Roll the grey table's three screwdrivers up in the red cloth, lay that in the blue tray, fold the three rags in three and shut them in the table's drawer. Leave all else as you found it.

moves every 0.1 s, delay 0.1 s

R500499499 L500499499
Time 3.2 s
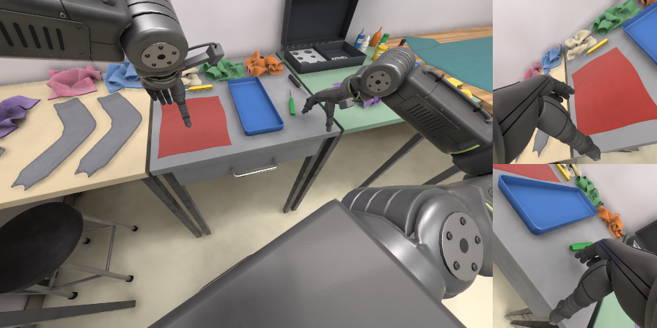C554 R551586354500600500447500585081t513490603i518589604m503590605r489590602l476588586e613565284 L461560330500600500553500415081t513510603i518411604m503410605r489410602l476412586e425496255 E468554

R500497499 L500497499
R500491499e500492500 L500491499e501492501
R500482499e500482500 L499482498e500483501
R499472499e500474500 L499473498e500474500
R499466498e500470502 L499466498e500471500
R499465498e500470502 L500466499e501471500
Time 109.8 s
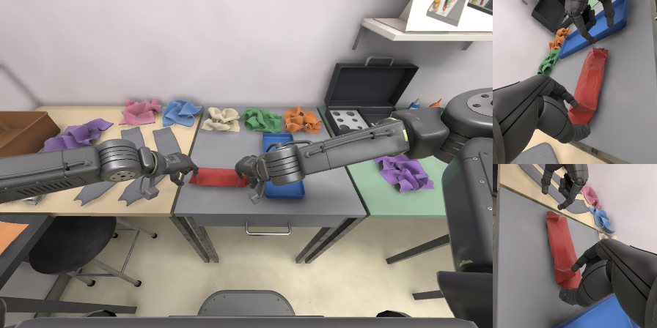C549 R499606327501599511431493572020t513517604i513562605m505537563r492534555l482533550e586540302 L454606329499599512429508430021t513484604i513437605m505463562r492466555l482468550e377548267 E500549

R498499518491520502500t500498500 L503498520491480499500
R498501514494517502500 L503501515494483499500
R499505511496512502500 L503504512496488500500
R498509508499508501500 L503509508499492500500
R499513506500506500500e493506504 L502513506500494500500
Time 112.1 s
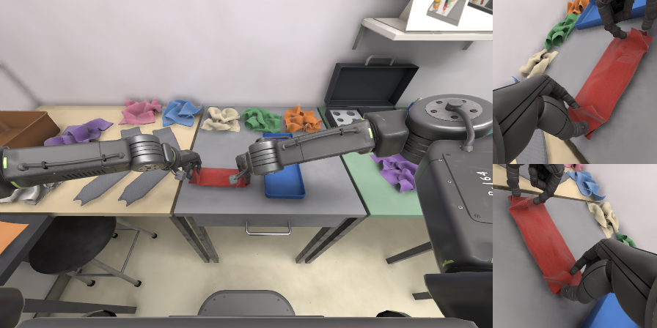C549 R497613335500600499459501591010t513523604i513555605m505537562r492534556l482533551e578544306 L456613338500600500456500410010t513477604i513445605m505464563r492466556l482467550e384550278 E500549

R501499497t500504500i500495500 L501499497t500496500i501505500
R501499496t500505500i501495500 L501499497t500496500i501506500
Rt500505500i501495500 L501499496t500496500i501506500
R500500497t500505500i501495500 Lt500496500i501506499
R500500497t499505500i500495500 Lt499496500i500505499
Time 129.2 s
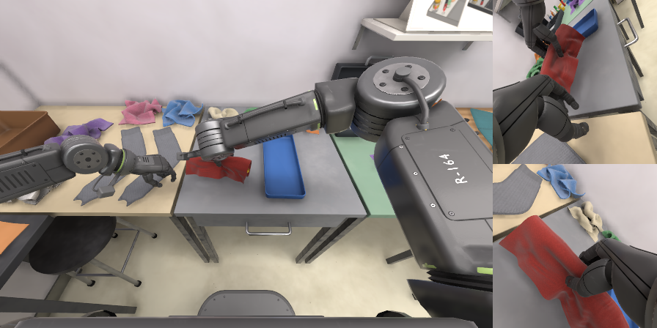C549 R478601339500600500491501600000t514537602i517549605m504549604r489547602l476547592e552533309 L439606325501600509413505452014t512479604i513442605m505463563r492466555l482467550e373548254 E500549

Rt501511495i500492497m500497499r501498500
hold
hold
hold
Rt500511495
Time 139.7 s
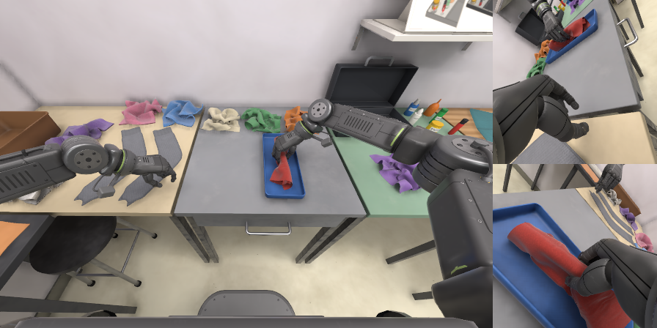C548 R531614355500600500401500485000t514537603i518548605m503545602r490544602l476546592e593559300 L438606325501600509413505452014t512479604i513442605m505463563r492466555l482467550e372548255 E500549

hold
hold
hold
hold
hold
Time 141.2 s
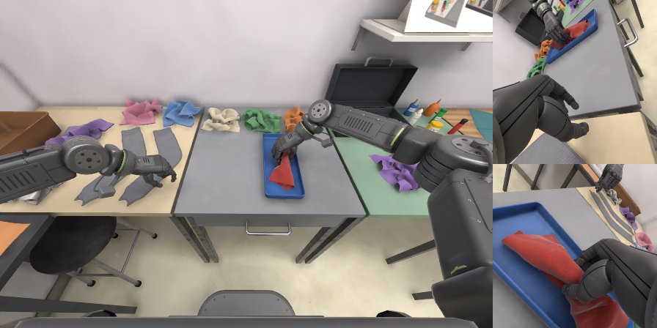C548 R531615355500600500401500485013t512523605i518554605m504545601r490553602l477555592e593559300 L438607325501600509413505452014t512479604i513442605m505463563r492466555l482467550e372548255 E500549

Rt500499500i500501500m499522508r500503500l500503500
Rt501500500i500501500m499524508
R501508499t501500500i500502500m499526507r500503500l500504500
R500502500t500498500i500503500m500502499r500503500l500504500
Ri500503500m501491497
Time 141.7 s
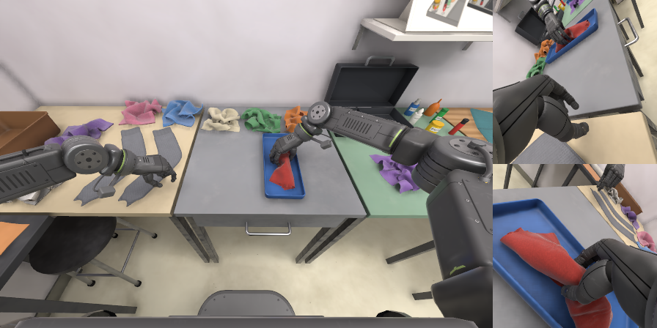C549 R531617354500600500401500485029t513522605i518556605m503570609r490556602l477558592e593559299 L438606325500600509413505452014t512479604i513442605m505463563r492466555l482467550e372548254 E500549

Ri500502500m501488497
Rt500497500i500503500m500495498r500503500l500503500
hold
R500500499
hold
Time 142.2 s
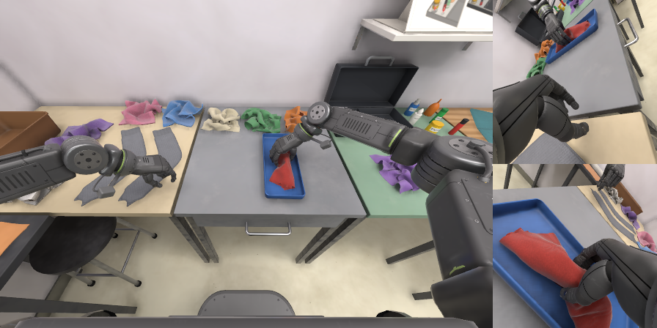C549 R531617354500600500401500485029t512519605i518560606m503560605r489560602l477562592e592559299 L438606324501600509413505452014t512479604i513442605m505463563r492466555l482467550e372548254 E500549

Rt500498500i500502500m500502500r500502500l500502500
Rt500497500i500503500m500503500r500503500l500503500
hold
hold
Rt500498500i500502500m500501500r500502500l500501500
R500499499t500497500i500503500m500503500r500503500l500503500
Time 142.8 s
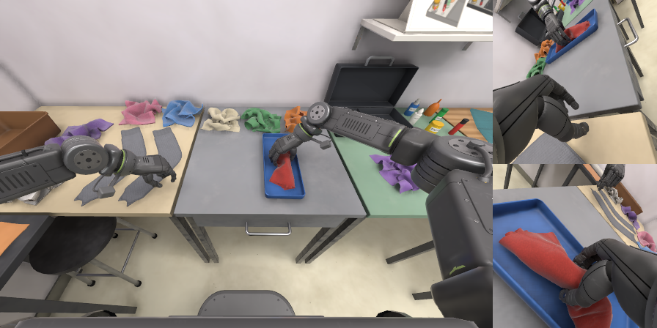C549 R531617354500600500401500485035t512516605i518563606m503563605r489564602l477566592e592559299 L438606324500600509413505452014t512479604i513442605m505463563r492466555l482467550e372548254 E500549

hold
hold
Rt500498500i500502500m501502500r500502500l500501500
Rt500497500i500503500m501503500r500503500l500503500
hold
Rm500501500
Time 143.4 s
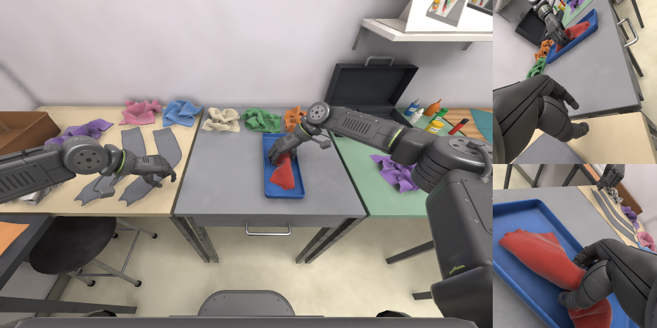C549 R531617354500600500401500485044t512511605i518568606m504568605r489568602l476570592e592559299 L438606324500600509413505452014t512479604i513442605m505463563r492466555l482467550e372548254 E500549

Rt500498500i500502500m500502500r500502500l500501500
R500500499t501497500i500503500m500503500r500503500l500502500
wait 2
R500499499t500497500i500502500m500502500r500502500l501502500
Rt500497500i500503500m500503500r500503500
Rl500502499
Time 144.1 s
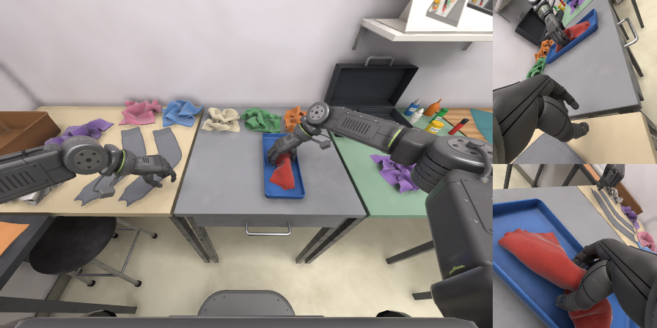C549 R531617354500600500401500485052t513507605i518572606m504572605r489572602l477575592e592559299 L438606324500600509413505452014t512479604i513442605m505463563r492466555l482467550e372548254 E500549

Rt500498500
Rt500497500i500502500m500502500r500503500l499504499
Rt500497500i500503500m500503500
R500500499
hold
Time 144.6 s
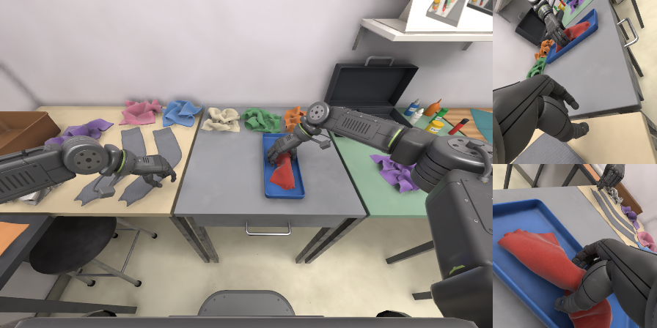C549 R531617354500600500401500485060t513503605i518576606m504576605r489576602l477577591e592559299 L438606324500600509413505452014t512479604i513442605m505463563r492466555l482467550e372548254 E500549

Rt500499500
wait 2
R500494499t500499500i500501500m500501500r500501500l500501499
R500488499t500498500i500502500m500502500r500503500l500502499
R501482500
R501480500501501500500t500498500i500502500m500502500l500504498
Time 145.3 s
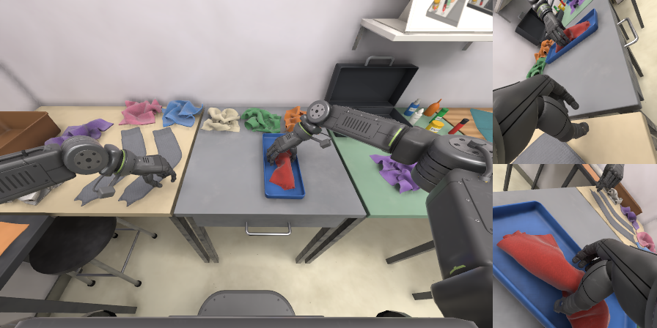C549 R530615354500600500401500485064t513501605i518578606m504578605r489578602l477577591e592559299 L438606324500600509413505452014t512479604i513442605m505463563r492466555l482467550e372548254 E500549

R501478501500502500500r500501500
R501477502500503500500t500499500
R503475509500508500500e499486502
R505473518500512500500
R508473528500516500500
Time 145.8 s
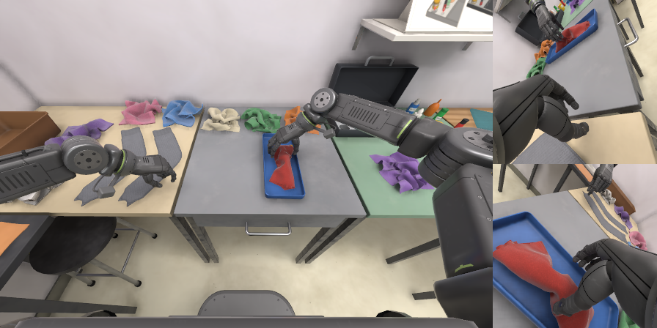C549 R531606356500600500400500491068t513499605i518579606m504579605r489580602l477578591e593555299 L438606324500600509413505452014t512479604i513442605m505463563r492466555l482467550e372548254 E500549

R511474535500517500500
R512479538500518500500
R514484539501518500500
R516489539501518500500
R518491539501518500500
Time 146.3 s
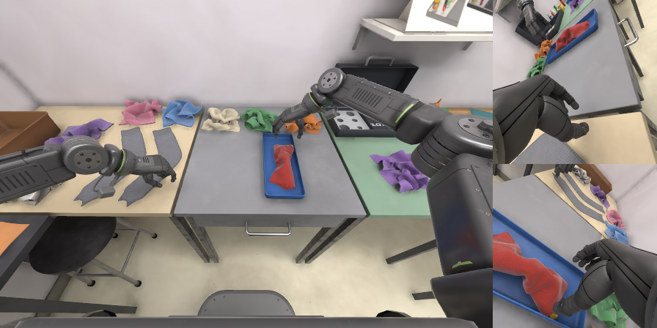C549 R535597371500600499401500515068t513499605i518579606m504579605r489580602l477578591e589551302 L438606324500600509413505452014t512479604i513442605m505463563r492466555l482467550e372548254 E500549

R519494538501517500500
R518496535501515500500
R513498524501511499500
hold
hold
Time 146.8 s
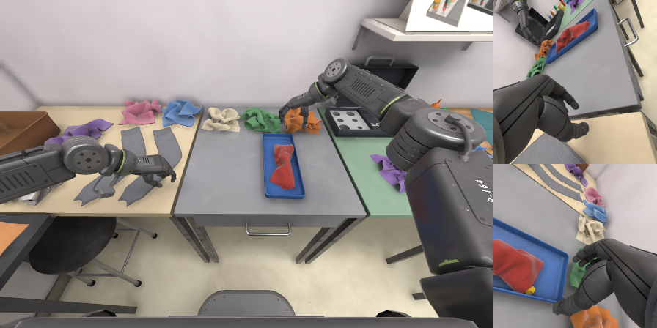C549 R542595385500600500406500535068t513499605i518579606m504579605r489580602l477578591e579551306 L438606324500600509413505452014t512479604i513442605m505463563r492466555l482467550e372548254 E500549

hold
R501500499500500500500
hold
hold
hold
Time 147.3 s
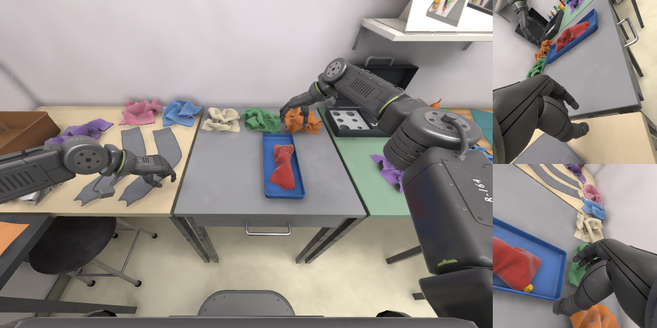C549 R542595385500600500407501536068t513499605i518579606m504579605r489580602l477578591e578551307 L438606324501600509413505452014t512479604i513442605m505463563r492466555l482467550e372548254 E500549

R500499498
Ri499501500m500499500
Rt500498500i498503500m500489498r500494500l499502499
Rt500494499i497506499m500469486r501473493l501486502
Rt500492499i496508498m501460467r502457473l504462492
Rt500492499m502470462r502462459l506454471
Rm501486472r502481463l503471460
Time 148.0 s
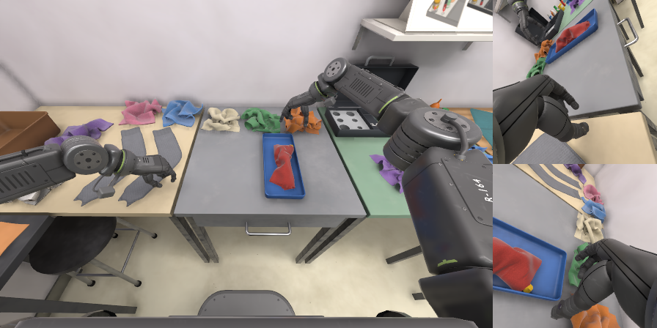C549 R542595385500600500407501536059t512493604i514586604m504543584r490544587l480551590e578551307 L438606324501600509413505452014t512479604i513442605m505463563r492466555l482467550e372548254 E500549

Rm501497487r501495478l501491469
Rm500499495l500501484
Rr500500496l500500497
Rl501500498
Rl500500499
hold
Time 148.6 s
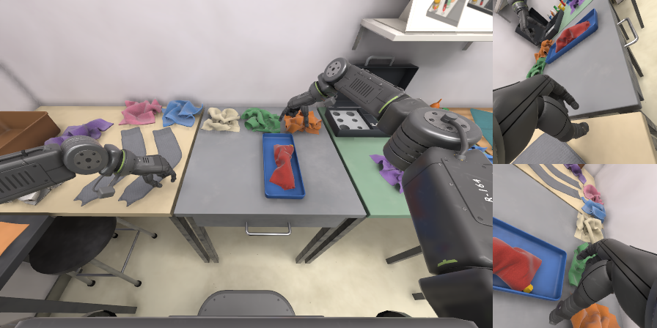C549 R542595385500600500407501536060t513489603i513588604m505536563r492534555l482532551e578551307 L438606324501600509413505452014t512479604i513442605m505463563r492466555l482467550e372548254 E500549

Rl500500499
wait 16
Rt500503501i499498501
R500501499
R500503499500501500500i499495502
R500505498499502500500t500503501i500493502
R500506498t500514503i500482503m500500498r500500498l500500498
R500506497499502500500t500505500i500497500m500501500r500499500l500500499e499500500 Le501500502
